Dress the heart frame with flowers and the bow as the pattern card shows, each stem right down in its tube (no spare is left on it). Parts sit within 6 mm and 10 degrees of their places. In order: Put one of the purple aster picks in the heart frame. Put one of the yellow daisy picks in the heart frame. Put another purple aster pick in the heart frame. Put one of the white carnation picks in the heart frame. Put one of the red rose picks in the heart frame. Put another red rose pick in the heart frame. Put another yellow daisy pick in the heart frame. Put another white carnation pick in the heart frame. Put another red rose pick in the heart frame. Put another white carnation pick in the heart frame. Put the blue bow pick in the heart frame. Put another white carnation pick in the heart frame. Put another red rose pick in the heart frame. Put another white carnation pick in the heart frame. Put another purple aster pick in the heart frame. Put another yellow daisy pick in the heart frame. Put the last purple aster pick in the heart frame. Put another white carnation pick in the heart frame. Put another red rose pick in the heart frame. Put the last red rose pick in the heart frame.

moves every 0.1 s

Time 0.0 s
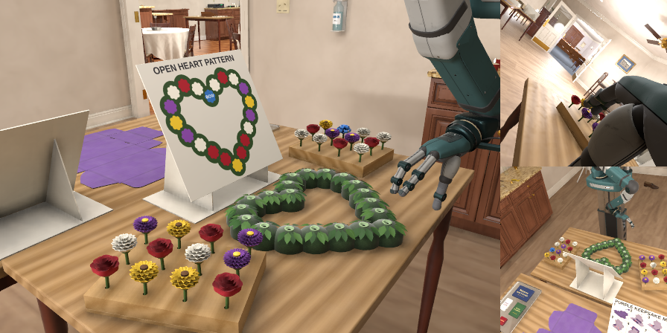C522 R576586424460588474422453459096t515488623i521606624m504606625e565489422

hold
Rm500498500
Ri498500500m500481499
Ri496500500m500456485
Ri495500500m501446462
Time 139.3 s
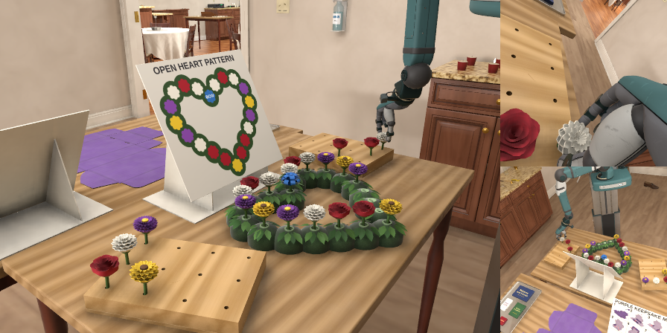C522 R604603570500600500483500599028t515516625i515573626m507544574e613463540

R500498500m500500497
R500493500t500507499i500492499m500500497
R500478499i500493499m500500497
R499463498m500500497
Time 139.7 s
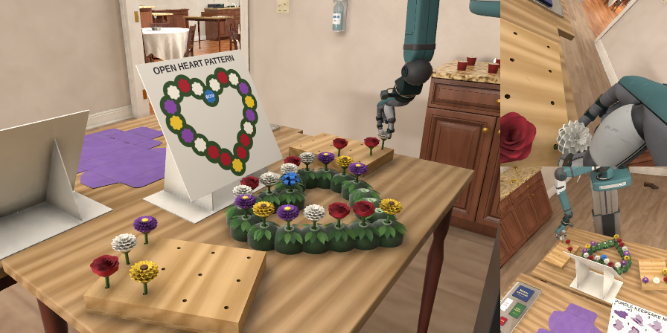C522 R604599570500600500483500599027t515517624i515572626m507544570e613458540

R496457490500498500500m500500497
R492458480500497500500
R487465470500495500500m500500497
R483473463500493500500
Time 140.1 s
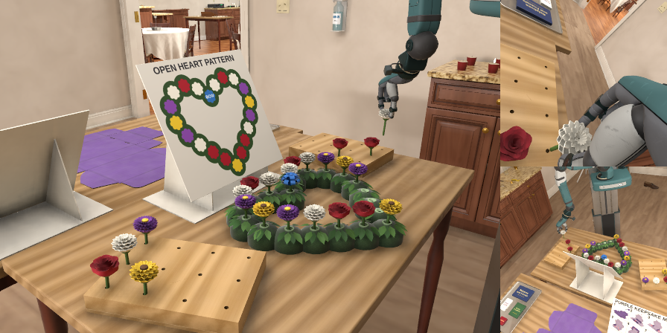C522 R601581562500600501479499598027t515517624i515572626m507544567e610441537

R480480457500492500500
R479487454499491500500
R478495453499490500500
R478499453500489500500
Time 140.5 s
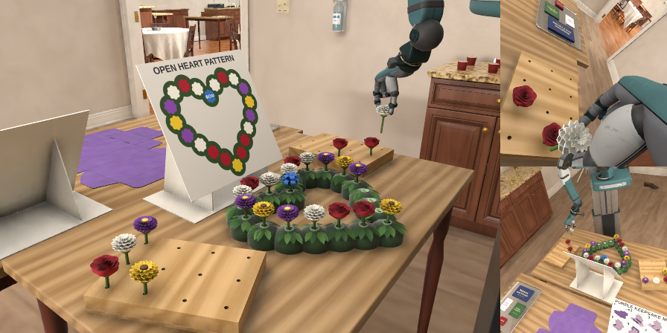C522 R593575543500600501466499594027t515517624i515572626m507544565e600436532

R477502452500488500500
R477504451499487500500
R477504451499486500500
R478504451500485500500
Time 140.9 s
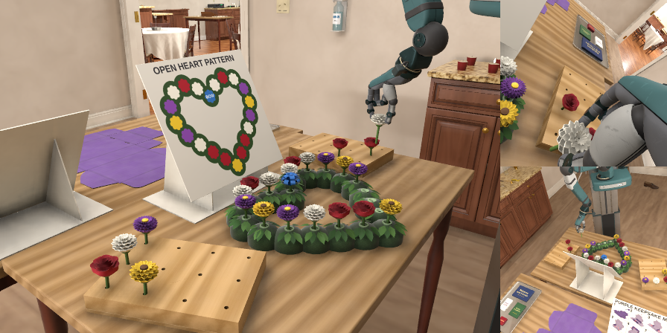C522 R584576522501600501448500585027t515517624i515572626m507544565e585441527

R478503453500484501500
R479503455500484500500
R481505457499484500500
R483510460499484500500
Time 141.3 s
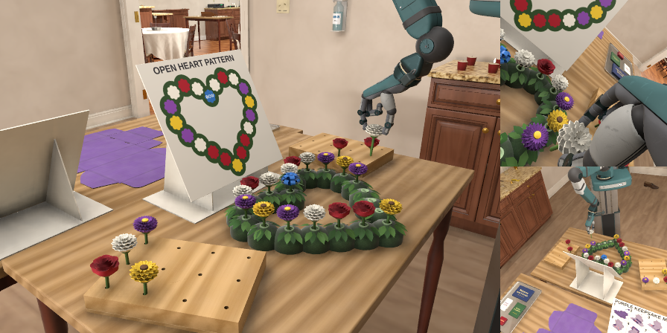C522 R576577503500600501429500570027t515517624i515572626m507544565e568448516

R485522468500486501500
R488532476500490501500
R493530485499494500500
R497522493
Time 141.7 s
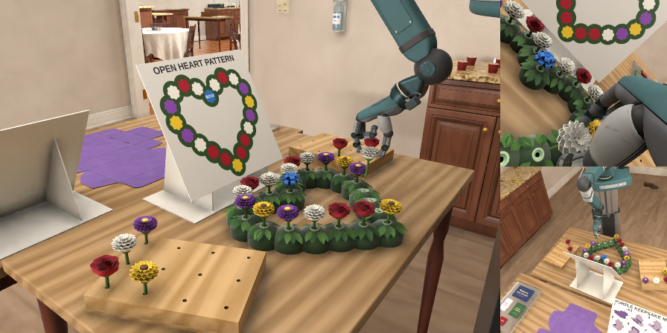C522 R571588493500600501419500559027t515517624i515572626m507544565e558462506

R499511497
R500503499
hold
hold
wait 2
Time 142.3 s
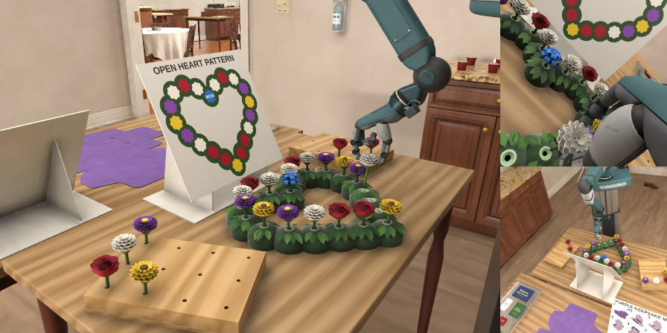C522 R571592492500600500418500558027t515517624i515572626m507544565e558465505

R501505499
R501510499
R500517499
R500521500
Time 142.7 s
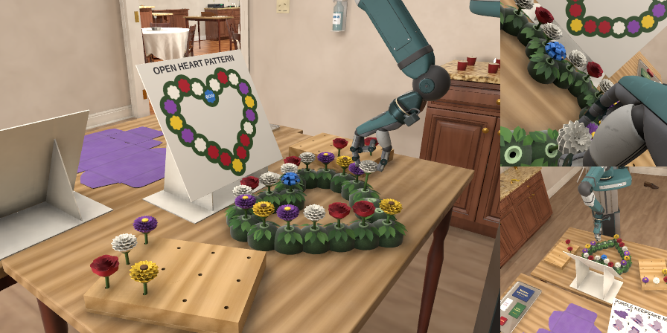C522 R571597491500600500418500558027t515517624i515572626m507544565e558469505

R500520501
R499516501
R499509500
R500503500
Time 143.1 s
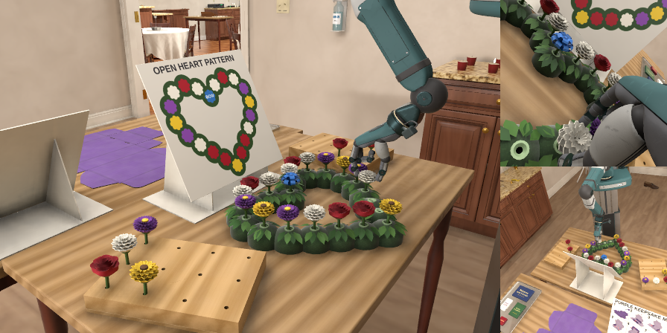C522 R571603491500600500418500558027t515517624i515572626m507544565e558475505

hold
hold
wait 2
Rt500503500i501496500
R500501500t500501500i500499500
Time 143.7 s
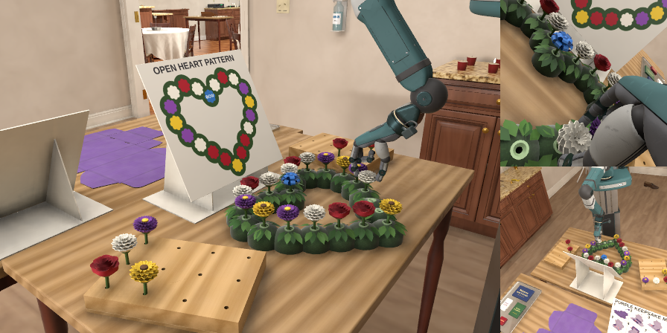C522 R571603491500600500418500558027t515516624i515573626m507544565e559475505

R500500500t500498500i500502500
R500497500t500496500i500504500
R500489500t500490500i500513499m500500502
R500481501m500500505
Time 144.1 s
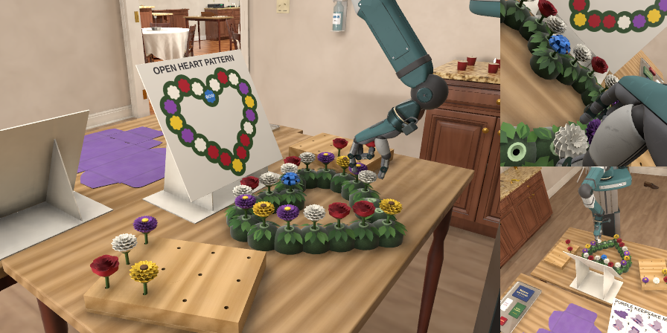C522 R571600492500600500418500558038t515509624i515582626m507544567e558473505

R500478508500503500500t500496500m500500506
R499479519500506500500i500502500m500500506
R497483533500509500500
R497488545500512500500
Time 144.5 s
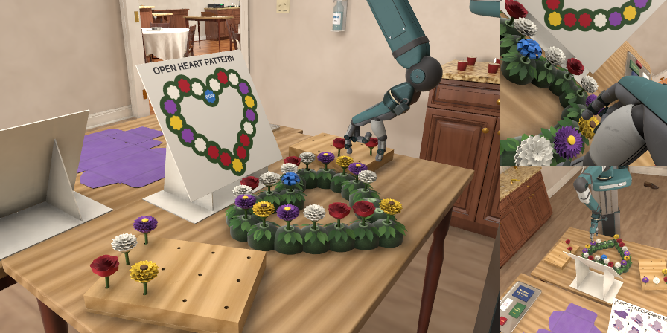C522 R570592502500600500425500566043t515507624i515586625m507544573e562462511

R498493551500513500500
R498496553500512500500
R498498553500511500500m500500501
R498500552500510500500
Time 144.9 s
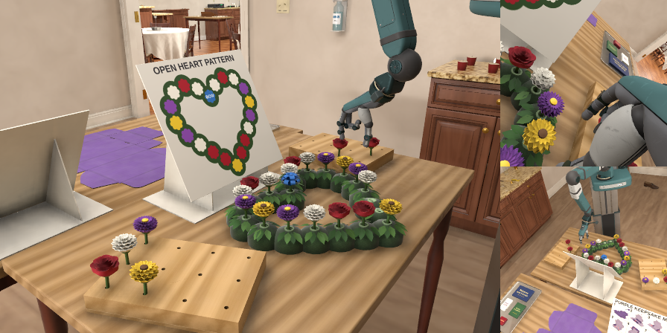C522 R568590525500600500438500579043t515508624i515586625m507544574e574453522

R498500553501508500500
R498501553501507500500
R498503551500507500500
R498505548500506500500
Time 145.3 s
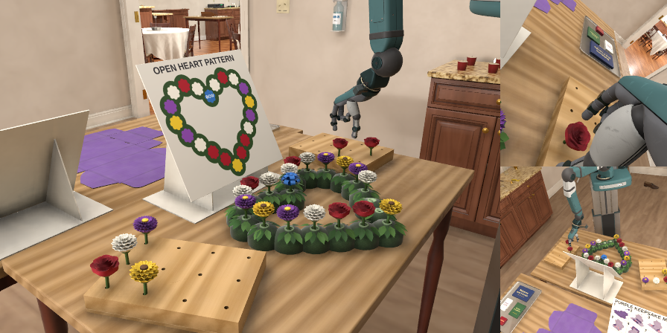C522 R567592547500600500448500585043t515508624i515586625m507544574e582451527

R499507536500504500500
R500508522500503500500
R501505510
R501501503501500500500
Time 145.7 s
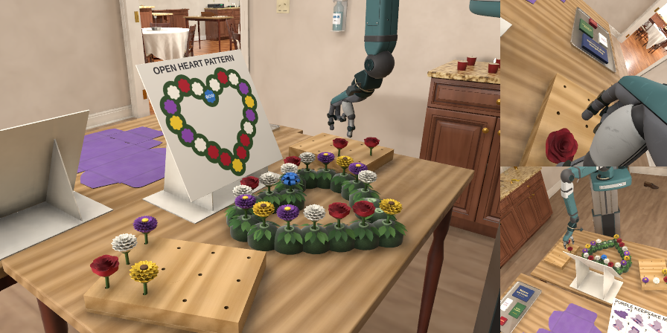C522 R567594555500600500451500587042t515508624i515586625m507544574e585453530

hold
R501500500
hold
hold
R500509500t500504500i500495500
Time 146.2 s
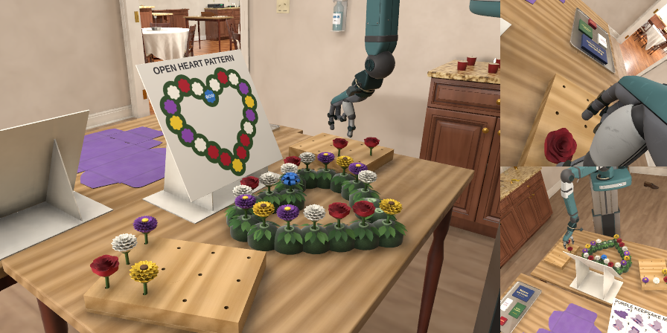C522 R567594556500600500450500587042t515508624i515586625m507544574e586454530

R500518500
R500520499t500504500i500495500
R500516500t500504500i500495500
R501510500i500495500
